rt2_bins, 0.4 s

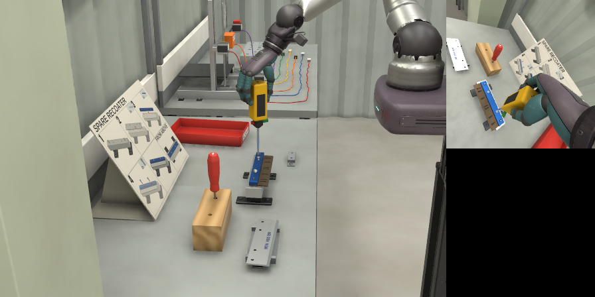R 472 -8 264, -1 0 -100, 83 56 -1, 36, tips 17 21 124, 21 72 126, 5 72 126, -13 67 122, -28 67 109. Base. Camera 330 1484 752, 15 -91 -39, -99 -15 -3

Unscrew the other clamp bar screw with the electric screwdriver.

0 134 190 142 128 129 110 199 128 128 128 128 128 128 128 128 128 128 128 128 128 128 128 128 128 128
